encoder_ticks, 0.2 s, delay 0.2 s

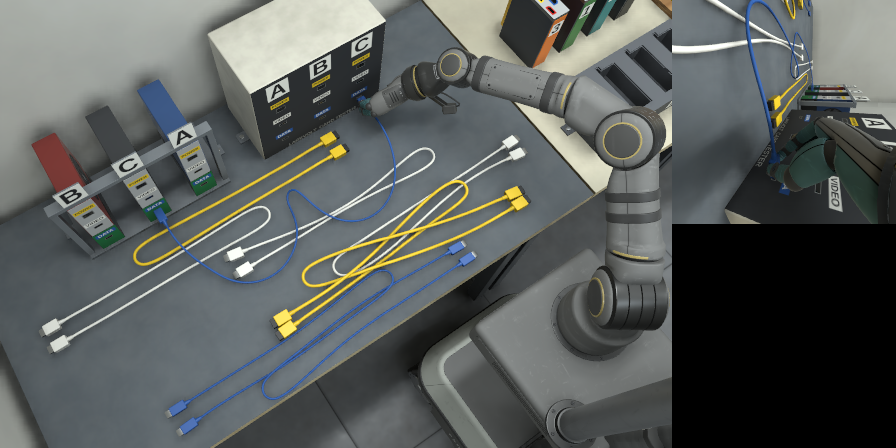R joints 35 50 53 80 12 32 -120, 642 110 49, 64 6 -77, -4 100 4, 2, tips 15 30 103, 14 51 106, 6 38 52. Torso joints 443. Base. Camera 86 552 1127, 32 -21 -92, -56 -83 0
2444,2615,2649,2957,2189,2410,679,2,15,30,103,14,51,106,6,38,52,443,0,0,2048

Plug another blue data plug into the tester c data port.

2435,2629,2643,2941,2185,2406,676,0,16,60,87,20,17,86,6,38,53,443,0,0,2048
